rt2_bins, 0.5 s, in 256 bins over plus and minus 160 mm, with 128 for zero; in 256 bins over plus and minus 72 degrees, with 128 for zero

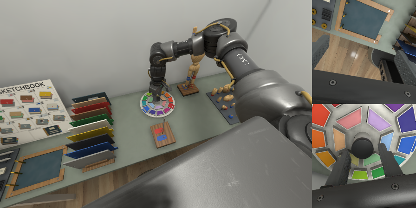R 550 -241 76, 1 0 -100, -53 85 0, 47. L 456 439 310, 0 0 -100, 0 -100 0, 110. Base. Head -25 53. Camera 118 -31 639, 54 -25 -80, -42 -91 0

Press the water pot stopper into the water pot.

0 81 164 171 128 129 128 120 128 128 128 128 128 128 0 128 128 128 128 128
